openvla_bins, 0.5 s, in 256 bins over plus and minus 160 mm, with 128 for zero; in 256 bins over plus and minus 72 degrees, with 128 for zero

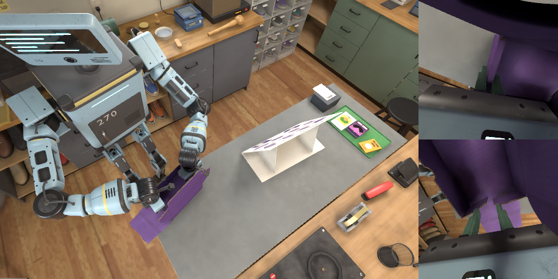R -232 289 1045, -2 51 86, 64 67 -38, 36. L -88 187 1170, 0 54 84, -66 63 -41, 9. Base. Camera 1114, 1 -54 -84

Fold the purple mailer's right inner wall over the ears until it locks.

91 162 96 154 170 194 28 128 120 116 128 128 128 0 128 128 128
